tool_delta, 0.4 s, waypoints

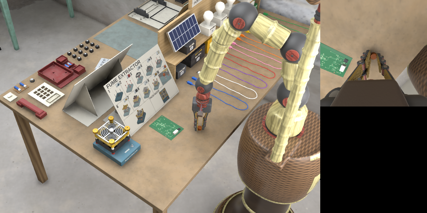R 198 1498 1378, 0 100 0, 99 0 -14, 20. Base. Camera 2323, 0 70 71, 100 0 0

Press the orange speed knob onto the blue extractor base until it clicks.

R500499492500500500489 B500500500
